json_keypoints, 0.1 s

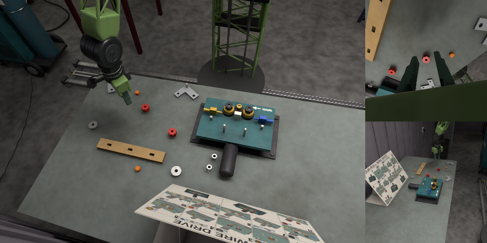R 830 -208 953, 0 0 -100, -56 -83 0, 36. Base. Camera 1243 251 1648, -47 -27 -84, -36 93 -10
{"arm": {"points": [830.6, -208.5, 1072.6, 846.1, -185.1, 952.5, 814.6, -231.8, 952.6]}, "base": [0.0, 0.0, 0.000]}

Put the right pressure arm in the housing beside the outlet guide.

{"arm": {"points": [830.1, -208.3, 1073.3, 845.8, -185.2, 953.3, 814.3, -231.9, 953.4]}, "base": [-3.5, 38.5, -0.118]}
